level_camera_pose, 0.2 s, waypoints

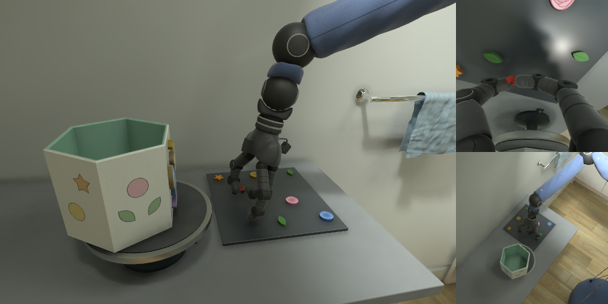R 50 371 535, -24 96 -13, 46 0 -89, 46, tips 0 -48 166, 15 -17 150, -15 59 178. Camera 408, 1 42 91, 100 -2 0
R512593384476596487546500411046t500500500i500500500m500500500

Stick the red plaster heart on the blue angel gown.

R517593381456587477546500411046t500502501
